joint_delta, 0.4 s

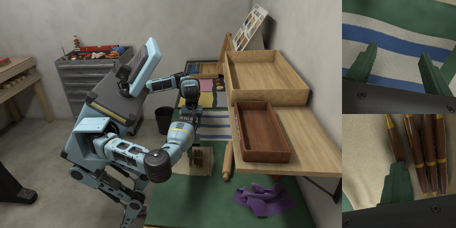R joints 127 32 -89 111 92 -91 -11, 474 -110 26, 0 0 -100, 100 -1 0, 0. L joints 128 23 -80 104 95 -101 -11, 482 66 92, 1 1 -100, -100 3 -1, 60. Torso joints 266. Base. Camera 566 -1022 833, -16 84 -52, 99 13 -8

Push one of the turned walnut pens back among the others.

R503504498522502502518514
